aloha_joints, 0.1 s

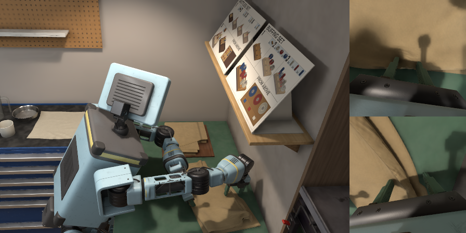R joints 119 9 -110 34 -70 86 -63, 665 -184 18, -13 0 -99, 99 -7 -13, 77. L joints 107 -17 -92 83 55 -96 92, 433 -172 24, 40 4 -92, -9 -99 -8, 46. Torso joints 375. Base. Camera -32 -1124 1241, 29 78 -56, 95 -32 4
[1.872, -0.292, -1.603, 1.444, 0.967, -1.681, 1.609, 0.41, 2.082, 0.162, -1.921, 0.597, -1.222, 1.496, -1.104, 0.70, 0.375, 0.000, 0.000, 0.000]

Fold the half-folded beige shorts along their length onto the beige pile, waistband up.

[1.870, -0.292, -1.604, 1.442, 0.967, -1.680, 1.608, 0.41, 2.076, 0.155, -1.922, 0.581, -1.221, 1.500, -1.112, 0.70, 0.375, 0.000, 0.000, 0.000]
